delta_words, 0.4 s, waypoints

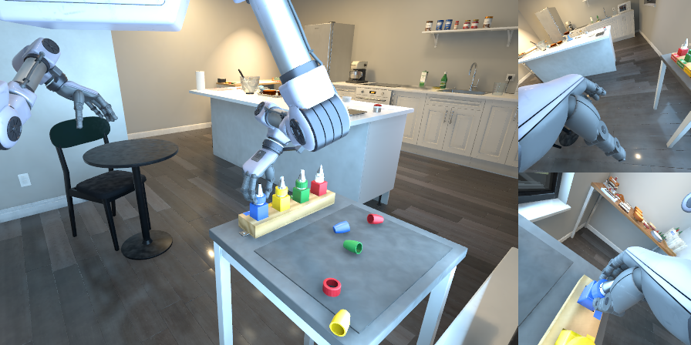R 3 389 794, 0 100 0, -78 0 -62, 32, tips 15 22 125, 22 68 125, 5 70 125, -11 40 65, -27 38 58. L -523 201 963, 29 95 -13, -49 3 -87, 96, tips 15 12 123, 26 -105 124, 5 -106 125, -16 -106 122, -40 -102 103. Base. Camera 1347, 0 37 93, 100 -1 0

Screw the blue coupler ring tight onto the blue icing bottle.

R right 0 cw 22 close 16t501517496i499491498m500491498r500500496l500500497 L right 0 B500500500
